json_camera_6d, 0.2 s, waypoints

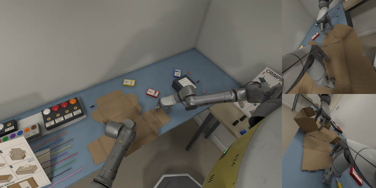R 135 118 1075, -22 60 77, -97 -11 -20, 28, tips 15 19 122, 16 81 124, 7 47 80, -11 43 71. L -67 238 964, -5 64 77, -52 64 -57, 42, tips 12 -10 131, 17 -89 133, 6 -47 80, -11 -44 71. Base. Camera 927, 2 -61 -79
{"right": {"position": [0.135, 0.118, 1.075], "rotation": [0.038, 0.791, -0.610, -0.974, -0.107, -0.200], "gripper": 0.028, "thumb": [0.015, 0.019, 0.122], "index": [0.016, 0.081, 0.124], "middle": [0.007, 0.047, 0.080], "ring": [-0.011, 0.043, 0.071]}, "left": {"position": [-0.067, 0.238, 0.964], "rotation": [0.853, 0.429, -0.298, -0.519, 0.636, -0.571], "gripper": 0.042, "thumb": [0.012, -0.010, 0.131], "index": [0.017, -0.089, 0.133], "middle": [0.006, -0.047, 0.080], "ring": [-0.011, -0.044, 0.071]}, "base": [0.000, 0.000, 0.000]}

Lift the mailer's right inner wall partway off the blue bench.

{"right": {"position": [0.132, 0.117, 1.071], "rotation": [0.037, 0.791, -0.611, -0.974, -0.109, -0.200], "gripper": 0.028, "thumb": [0.015, 0.020, 0.122], "index": [0.016, 0.081, 0.124], "middle": [0.007, 0.047, 0.081], "ring": [-0.011, 0.044, 0.071]}, "left": {"position": [-0.070, 0.256, 0.973], "rotation": [0.850, 0.427, -0.310, -0.522, 0.593, -0.613], "gripper": 0.027, "thumb": [0.012, -0.010, 0.131], "index": [0.020, -0.074, 0.133], "middle": [0.006, -0.047, 0.080], "ring": [-0.011, -0.044, 0.072]}, "base": [0.000, 0.000, 0.000]}
